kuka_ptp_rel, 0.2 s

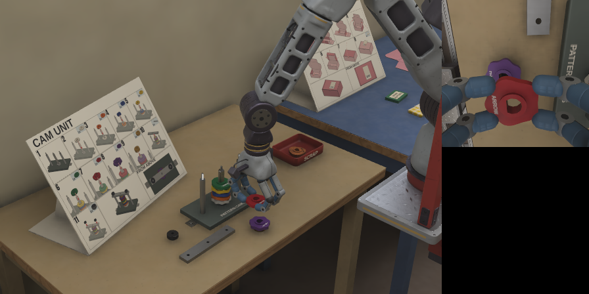R joints -53 32 120 0 28 52, 571 375 847, 0 -1 -100, 100 3 0, 31, tips 19 -24 130, 18 23 130, -18 23 130, -18 -24 130. Torso joints 394. Base. Camera -291 1374 1746, 61 -62 -49, -71 -70 1

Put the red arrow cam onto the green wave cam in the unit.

PTP_REL {A1 2.80, A2 -1.41, A3 -3.75, A4 0.03, A5 5.07, A6 -2.46}
GRIP(16.6)
